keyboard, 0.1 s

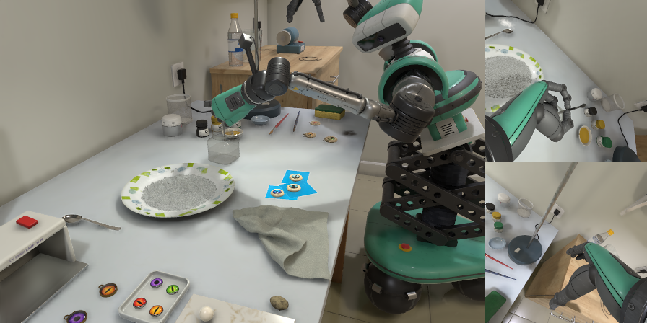R 222 91 1409, 0 100 0, -93 0 37, 96, tips 15 -12 123, 21 106 124, 4 106 125, -13 107 122, -28 104 102. L -62 267 921, -16 42 89, 88 -34 32, 0, tips 19 -37 106, 25 -51 107, 6 -45 63, -10 -43 56, -22 -42 51. Camera 414, -1 42 91, 100 3 0

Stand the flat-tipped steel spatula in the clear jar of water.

L> f9 s1
